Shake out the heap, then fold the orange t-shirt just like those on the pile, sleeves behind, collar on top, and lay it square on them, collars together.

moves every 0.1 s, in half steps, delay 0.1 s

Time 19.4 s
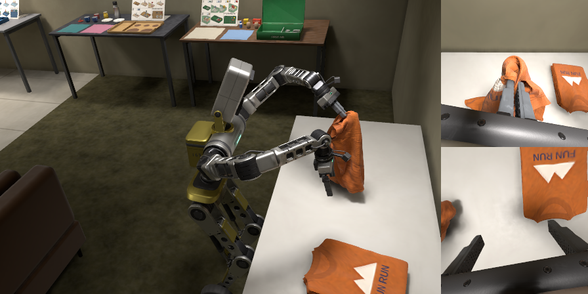C535 R587757539524597492469500405110e506713520 L619723620565561454443499418005e559713709

L497396512490490483500e481472497
L497394512491490480500e481470493
L495394513491488480500e481468491
L496394515491488480500e481468491
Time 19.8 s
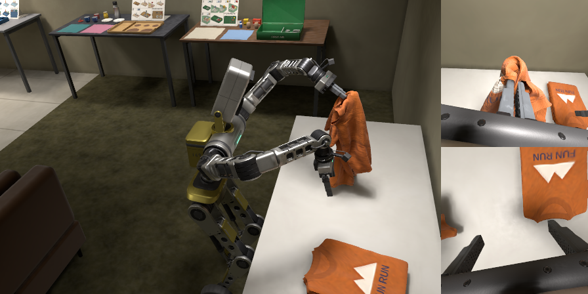C535 R587758539523597492469500405110e506713520 L618701623576548456450500414005e555707708

L496394515489488481500e481468487
L497394512489490481500e482470484
L497394512491490480500e481470482
L496392515491488480500e479468479
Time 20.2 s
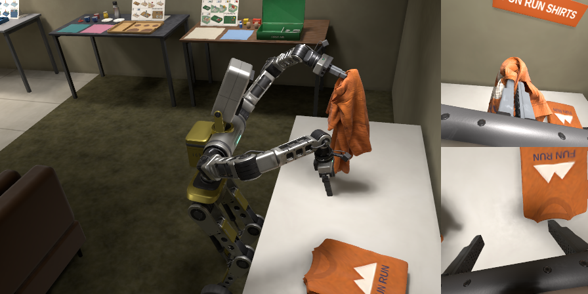C535 R587758539523597492469500405110e506713520 L617678626585533459456500410005e551700705

L495400513489488481500e481470478
L495438509
L499478503498498495500
hold
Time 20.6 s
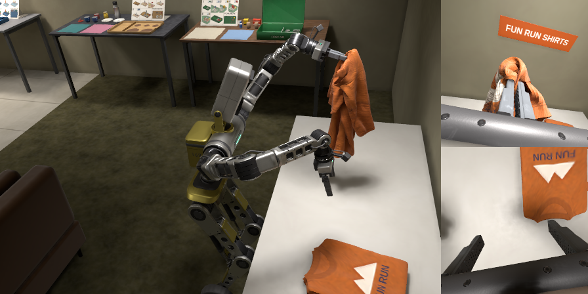C535 R587758539524597492469500405110e506713520 L616664628589524462461499408005e548696702

hold
hold
R500496500 L500496500
R500484500e500482500 L500484500e500484500
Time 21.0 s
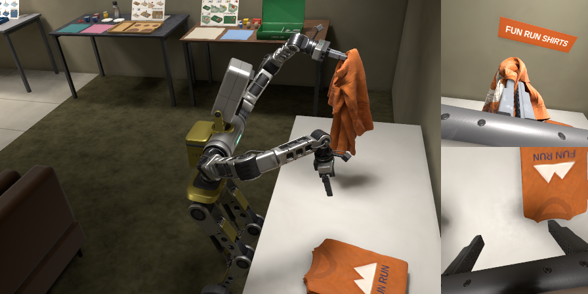C535 R587757539523597492469500405110e506713520 L617663628589524462461499408005e548696702

R500466500e500464500 L500468500e500466500
R498452501e500456500 L498454501e499454498
R498446501e501454502 L499446503e497452493
R500452500e501456502 L500450500e498456495
